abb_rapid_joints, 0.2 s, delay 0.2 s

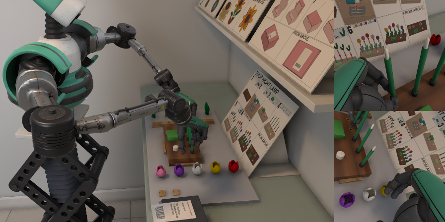R joints 75 67 -77 111 89 -52 -12, 472 -188 155, 0 0 -100, 61 79 0, 47, tips 15 16 125, 24 77 125, 6 78 126, -10 40 66, -21 39 59. L joints 88 64 -111 117 43 -26 88, 466 119 89, -3 -53 -85, -100 5 0, 0, tips 16 -38 124, 17 -57 125, 7 -45 63, -10 -42 56, -22 -42 51. Torso joints 319. Base. Camera 456 -1187 723, -5 91 -40, 100 4 -2
T_ROB_R: MoveAbsJ [74.7,67.5,-77.0,110.9,89.1,-52.4,-11.8], vmax, fine, tool0;
T_ROB_R: g_MoveTo 47.1;
T_ROB_R: Set_thumb [15.3,15.7,124.6];
T_ROB_R: Set_index [24.2,77.4,125.5];
T_ROB_R: Set_middle [6.1,78.2,125.6];
T_ROB_R: Set_ring [-9.7,40.2,66.2];
T_ROB_R: Set_little [-21.1,38.9,59.3];
T_ROB_L: MoveAbsJ [87.8,64.5,-111.2,117.2,43.4,-25.8,87.6], vmax, fine, tool0;
T_ROB_L: g_MoveTo 0.0;
T_ROB_L: Set_thumb [15.7,-38.0,123.8];
T_ROB_L: Set_index [16.7,-56.9,125.4];
T_ROB_L: Set_middle [6.8,-44.8,63.0];
T_ROB_L: Set_ring [-10.3,-41.9,56.0];
T_ROB_L: Set_little [-21.9,-41.8,51.0];
Set_torso [318.5];
Set_base [0.0,0.0,0.0];

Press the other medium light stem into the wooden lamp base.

T_ROB_R: MoveAbsJ [74.7,67.5,-77.0,111.0,89.0,-52.4,-11.7], vmax, fine, tool0;
T_ROB_R: g_MoveTo 47.2;
T_ROB_R: Set_thumb [16.0,15.3,124.5];
T_ROB_R: Set_index [24.4,77.0,125.4];
T_ROB_R: Set_middle [6.0,78.8,125.5];
T_ROB_R: Set_ring [-9.7,40.3,66.0];
T_ROB_R: Set_little [-21.0,39.6,58.5];
T_ROB_L: MoveAbsJ [78.4,66.2,-105.3,118.7,24.1,-25.3,98.0], vmax, fine, tool0;
T_ROB_L: g_MoveTo 0.5;
T_ROB_L: Set_thumb [16.9,-48.7,120.2];
T_ROB_L: Set_index [17.3,-47.7,121.6];
T_ROB_L: Set_middle [6.8,-44.8,62.9];
T_ROB_L: Set_ring [-10.5,-42.1,55.7];
T_ROB_L: Set_little [-21.2,-41.0,51.7];
